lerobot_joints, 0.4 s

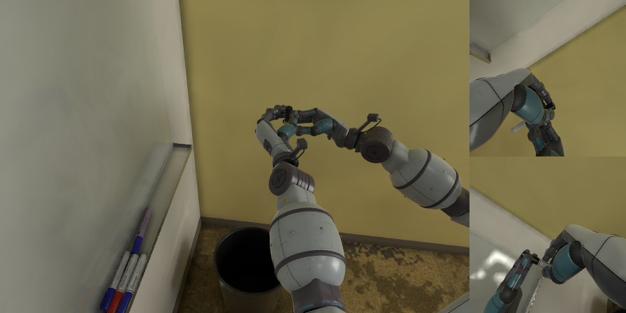R joints 44 -3 -28 107 2 -27 89, 760 184 832, 41 91 -1, 91 -41 0, 10, tips 19 42 153, 30 72 155, 5 73 154. L joints 46 53 -24 114 15 -4 128, 759 206 884, 38 -93 6, -93 -38 -2, 12, tips 23 -43 153, 29 -76 154, 6 -75 154. Torso joints 307. Camera 180 822 1427, 61 -46 -64, -60 -80 0
{"right_j1.pos": 44.3, "right_j2.pos": -3.3, "right_j3.pos": -27.8, "right_j4.pos": 106.8, "right_j5.pos": 2.1, "right_j6.pos": -27.1, "right_j7.pos": 89.3, "right_grip.pos": 9, "right_thumb_x.pos": 19.2, "right_thumb_y.pos": 41.7, "right_thumb_z.pos": 152.6, "right_index_x.pos": 30.1, "right_index_y.pos": 71.5, "right_index_z.pos": 154.6, "right_middle_x.pos": 5.3, "right_middle_y.pos": 73.3, "right_middle_z.pos": 154.2, "left_j1.pos": 45.9, "left_j2.pos": 52.7, "left_j3.pos": -23.9, "left_j4.pos": 113.6, "left_j5.pos": 15.4, "left_j6.pos": -3.9, "left_j7.pos": 128.3, "left_grip.pos": 10, "left_thumb_x.pos": 23.3, "left_thumb_y.pos": -42.9, "left_thumb_z.pos": 152.8, "left_index_x.pos": 29.5, "left_index_y.pos": -75.6, "left_index_z.pos": 154.2, "left_middle_x.pos": 6.0, "left_middle_y.pos": -75.4, "left_middle_z.pos": 154.3, "t1.pos": 307.1}

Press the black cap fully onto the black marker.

{"right_j1.pos": 44.4, "right_j2.pos": -3.5, "right_j3.pos": -27.8, "right_j4.pos": 107.0, "right_j5.pos": 2.1, "right_j6.pos": -27.1, "right_j7.pos": 89.4, "right_grip.pos": 0, "right_thumb_x.pos": 24.4, "right_thumb_y.pos": 66.6, "right_thumb_z.pos": 143.7, "right_index_x.pos": 29.2, "right_index_y.pos": 54.9, "right_index_z.pos": 148.0, "right_middle_x.pos": 6.4, "right_middle_y.pos": 64.5, "right_middle_z.pos": 150.8, "left_j1.pos": 45.8, "left_j2.pos": 52.8, "left_j3.pos": -24.2, "left_j4.pos": 113.8, "left_j5.pos": 15.5, "left_j6.pos": -4.4, "left_j7.pos": 128.2, "left_grip.pos": 0, "left_thumb_x.pos": 24.6, "left_thumb_y.pos": -66.8, "left_thumb_z.pos": 143.8, "left_index_x.pos": 29.3, "left_index_y.pos": -58.5, "left_index_z.pos": 148.0, "left_middle_x.pos": 6.5, "left_middle_y.pos": -66.5, "left_middle_z.pos": 150.5, "t1.pos": 307.1}
